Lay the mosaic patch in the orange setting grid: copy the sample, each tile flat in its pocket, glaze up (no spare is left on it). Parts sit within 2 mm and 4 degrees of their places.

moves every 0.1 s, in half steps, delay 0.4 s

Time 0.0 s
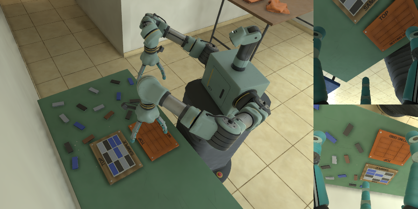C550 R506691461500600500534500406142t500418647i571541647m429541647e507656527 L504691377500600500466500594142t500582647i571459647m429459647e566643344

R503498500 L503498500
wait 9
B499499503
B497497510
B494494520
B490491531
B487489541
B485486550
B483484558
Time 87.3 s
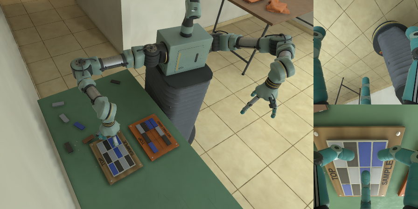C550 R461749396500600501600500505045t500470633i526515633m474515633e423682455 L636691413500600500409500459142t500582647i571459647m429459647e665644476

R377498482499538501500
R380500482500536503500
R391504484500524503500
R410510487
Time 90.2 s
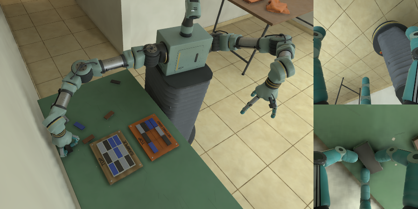C550 R405759386500600500591500458032t500476632i522513633m480510632e424684452 L636691413500600500409500460142t500582647i571459647m429459647e666644476

R516460503
R541454505
R570454506
R598464507m503502500
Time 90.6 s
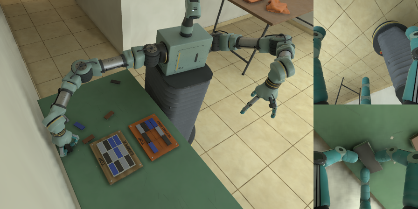C550 R405757386500600500591500458032t500476632i522513633m480510632e424683453 L636691413500600500409500460142t500582647i571459647m429459647e665644476

R615478509
R624490508
R628496506
R628498506501502499500
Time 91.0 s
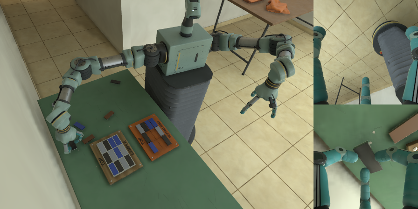C550 R414750387500600500591500458032t500476632i522513633m480510632e422682456 L636691413500600500409500459142t500582647i571459647m429459647e666644476

R629498508
R627496508
R627496508
R627496508499502499500
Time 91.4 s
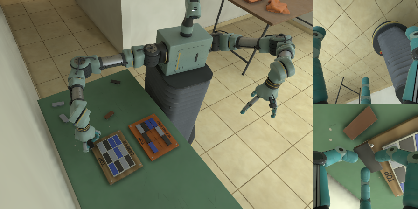C550 R433748388499600500591501458032t500476632i522513633m480510632e422681457 L636691413500600500409500459142t500582647i571459647m429459647e665644476

R627496508t500501500i495496497
R627496508e537504434 Le497502495
R627496508
R628496506500502500500
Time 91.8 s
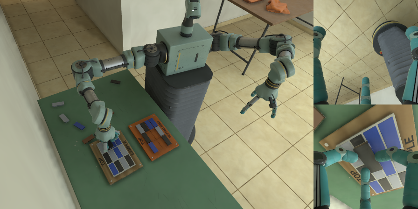C550 R460749389499600500590501457032t500476632i522513633m480510632e425682451 L636691413500600500409500460142t500582647i571459647m429459647e665644476

R627498508
R627498508
R624496508
R614500507
